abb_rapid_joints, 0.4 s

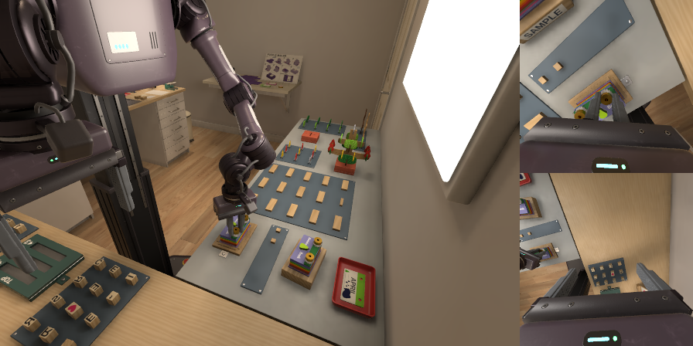R joints -26 128 17 123 -60 20 143, 398 -322 364, 0 0 -100, 0 -100 0, 110. L joints 28 14 -57 77 -77 -58 -86, 381 26 62, 0 0 -100, -55 -84 0, 20. Torso joints 939. Base. Camera 702 -410 595, -42 74 -53, 86 51 3
T_ROB_R: MoveAbsJ [-26.5,127.5,17.3,122.8,-59.5,20.0,142.8], vmax, fine, tool0;
T_ROB_R: g_MoveTo 110.0;
T_ROB_L: MoveAbsJ [28.4,13.8,-56.9,76.9,-77.4,-58.4,-86.0], vmax, fine, tool0;
T_ROB_L: g_MoveTo 19.6;
Set_torso [939.2];
Set_base [0.0,0.0,0.0];

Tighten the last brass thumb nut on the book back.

T_ROB_R: MoveAbsJ [-26.3,127.5,17.3,122.9,-59.6,20.0,142.8], vmax, fine, tool0;
T_ROB_L: MoveAbsJ [27.1,13.5,-55.3,77.3,-77.3,-60.0,-82.4], vmax, fine, tool0;
T_ROB_L: g_MoveTo 29.6;
Set_base [0.1,0.0,0.0];
